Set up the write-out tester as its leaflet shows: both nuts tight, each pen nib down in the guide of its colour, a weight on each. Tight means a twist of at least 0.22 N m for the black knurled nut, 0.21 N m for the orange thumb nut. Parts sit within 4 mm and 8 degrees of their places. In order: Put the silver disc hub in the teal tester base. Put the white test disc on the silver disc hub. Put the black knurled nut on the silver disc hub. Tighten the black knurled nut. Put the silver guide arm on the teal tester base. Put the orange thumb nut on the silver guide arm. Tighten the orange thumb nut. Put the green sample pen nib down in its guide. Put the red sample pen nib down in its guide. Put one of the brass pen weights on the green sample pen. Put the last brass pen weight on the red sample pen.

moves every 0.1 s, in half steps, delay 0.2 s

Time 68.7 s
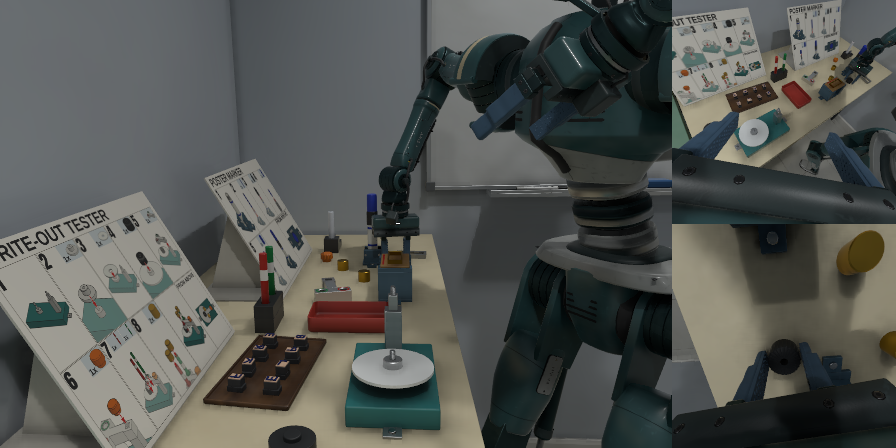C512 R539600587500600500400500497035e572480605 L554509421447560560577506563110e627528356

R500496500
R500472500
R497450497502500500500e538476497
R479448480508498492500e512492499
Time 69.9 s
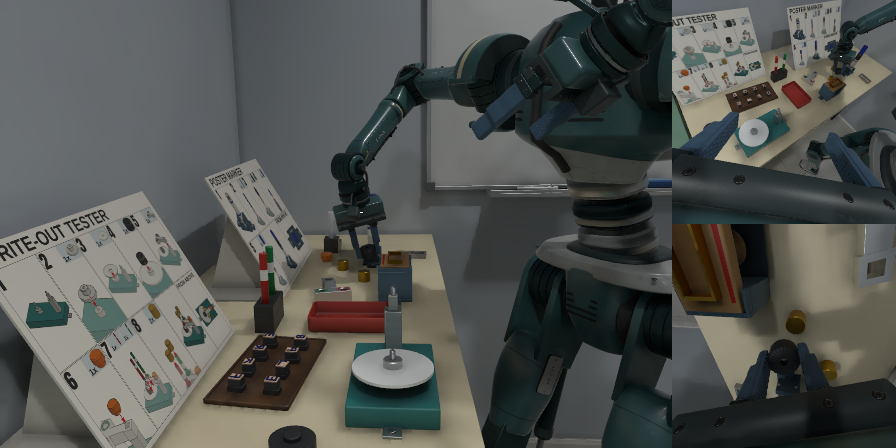C512 R519586568522595522403524491035e550490601 L554509421447560560577506563110e627527356

R467488403507472496500
R476490397502470501500
R483490393497468505500e439524440
R491490391494470508500e445516441
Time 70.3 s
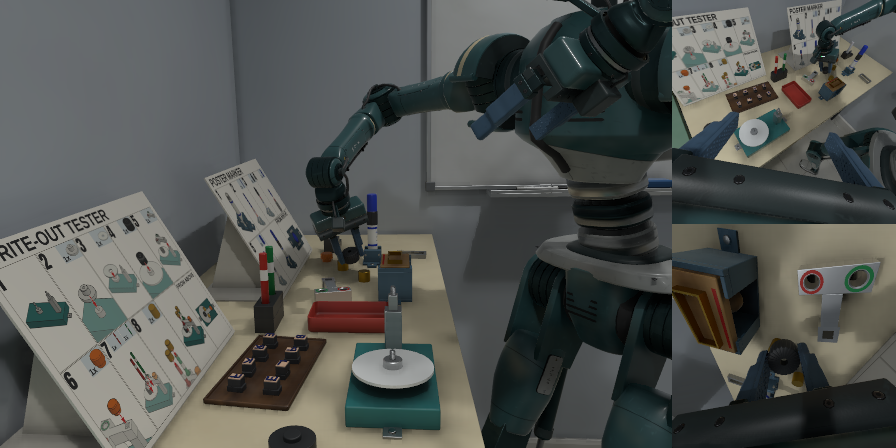C512 R510583551524591534407532480035e531501589 L554509421447560560577506563110e627527356

R496490392490474509500
R499490391485476508500
R500490387481478506500
R500488387479484505500
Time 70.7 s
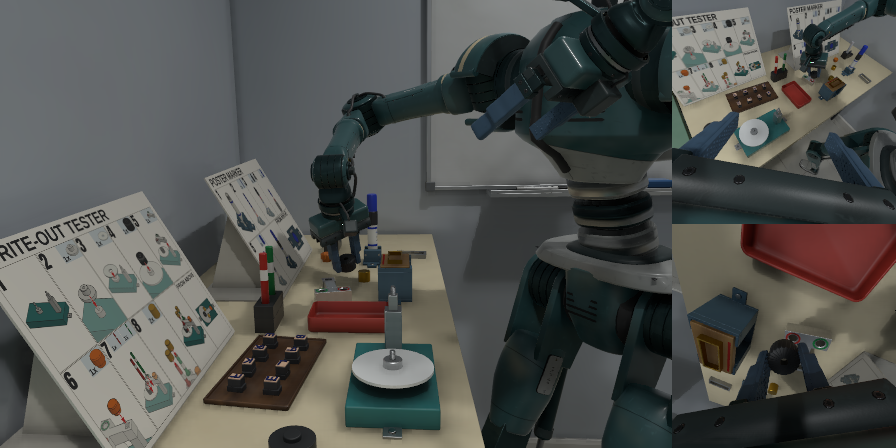C512 R507581528512592536413527459035e519506576 L554509421447560560577506563110e627527356

R499488387479486505500
R499486387478490503500
R499486387480492501500
R497484388480494501500
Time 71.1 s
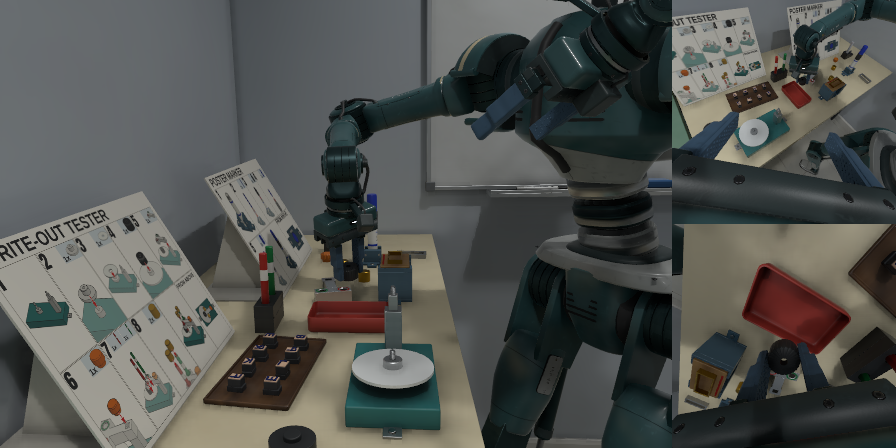C512 R507578504503597524419517444035e511510563 L554509421447560560577506563110e627527356

R496486386479496499500e477502429
R497486390481500498500e482502430
R500488393483502498500
R503490405485502497500
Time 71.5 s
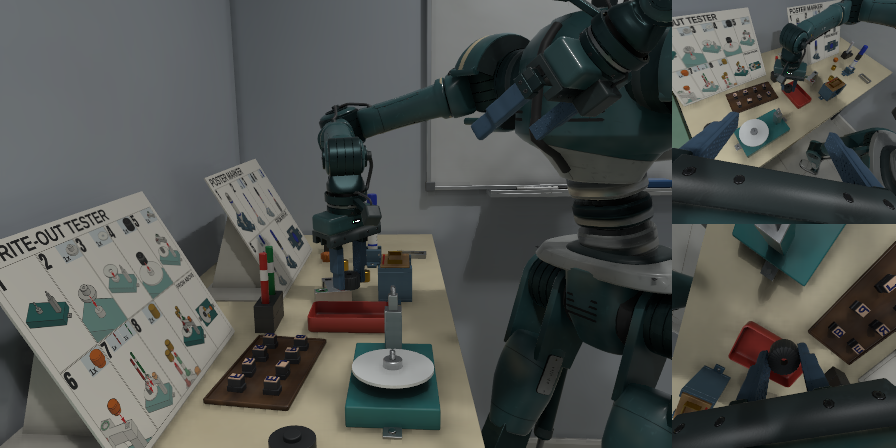C512 R507575477502600508422507437035e506512548 L554509421447560560577506563110e627528356

R505492417489502496500
R510496426491502498500
R514500429494502499500
R524506435
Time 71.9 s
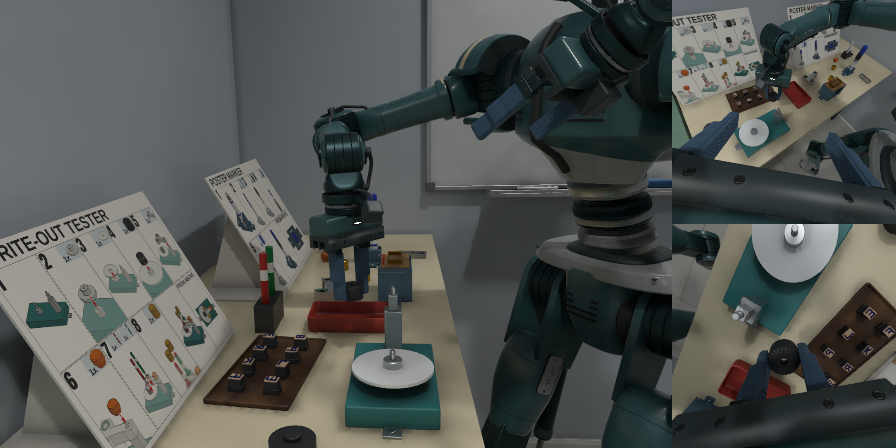C512 R507573457504600498422502438035e504513533 L554509421447560560577506563110e627528356

R532510441500500502500
R539514448503500503500
R542516451503498505500
R542516459503498505500
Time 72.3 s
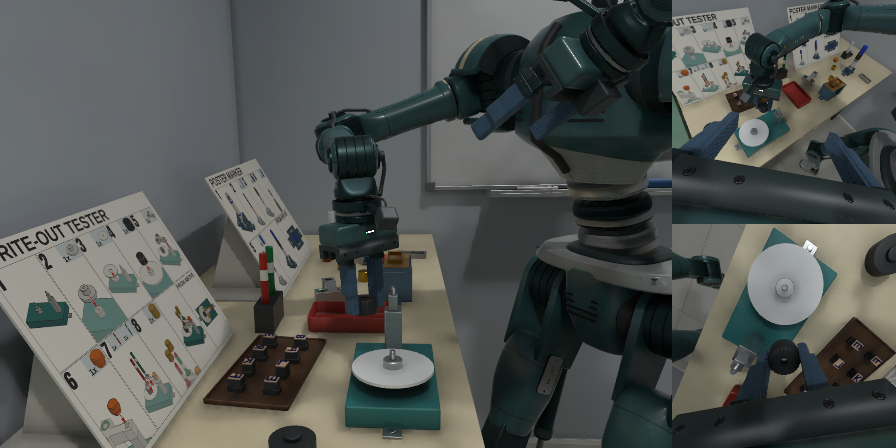C512 R512574442504600496421501439035e505515520 L554509421447560560577506563110e627528356

R538516469505498505500
R525510482503498503500
hold
hold
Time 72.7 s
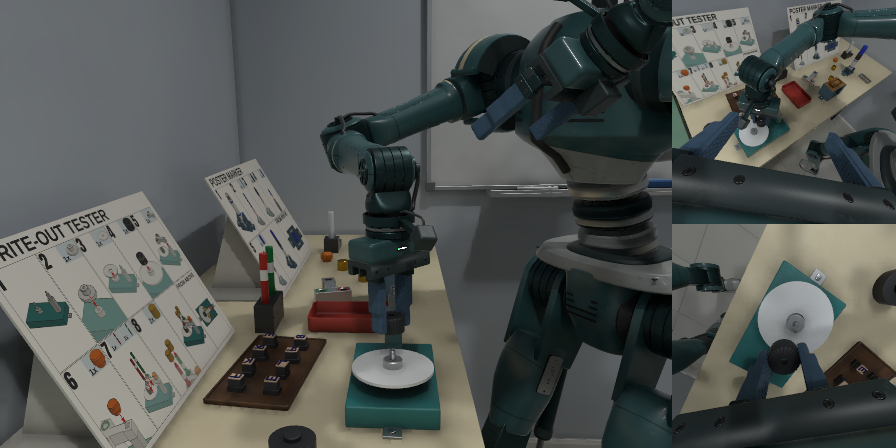C512 R520577434501600499422500438035e508517508 L554509421447560560577506563110e627528356

hold
hold
R496502491
R491506479
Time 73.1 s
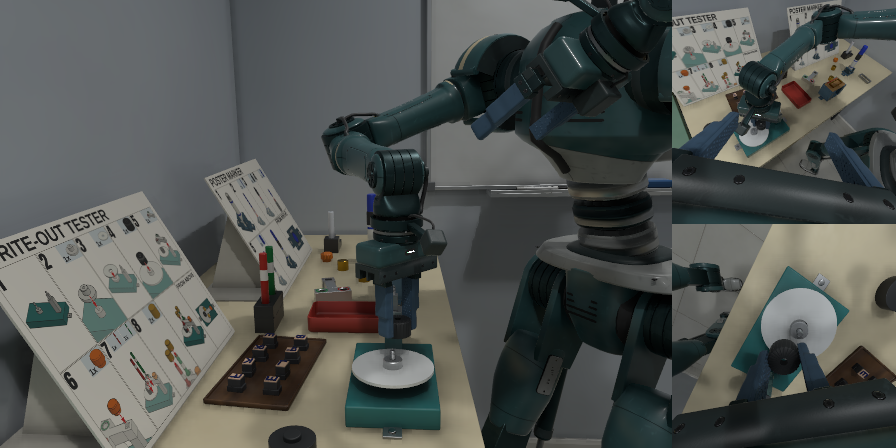C512 R522577433500600499422500437035e509517507 L554509421447560560577506563110e627528356

R490508474
R490508476
R494506481500500500500
R495504487
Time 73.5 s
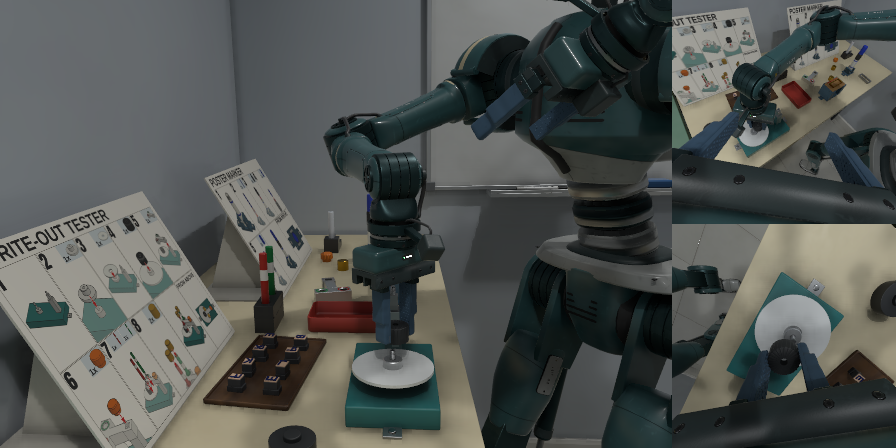C512 R521578430500600500422500437035e510517504 L554509421447560560577506563110e627528356

R496506493
R499508496
R500510500
R500512500
